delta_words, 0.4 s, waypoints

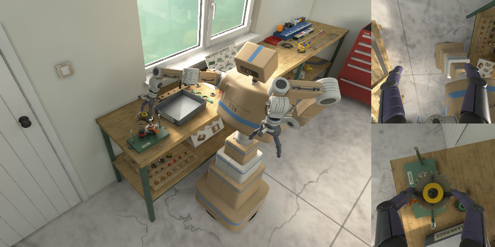R -261 964 1173, -37 91 -19, -47 0 88, 76, tips 0 -47 146, 0 45 147. L 364 784 733, 0 100 0, -68 0 73, 126, tips 0 75 146, 0 -74 147. Base. Camera 1151, 0 66 75, 100 0 0

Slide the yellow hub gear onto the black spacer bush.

R left 23 down 14 near 49 tipaway 2 tipright 4 close 14t500538492i500443478 L right 0 tipaway 0 B500500500
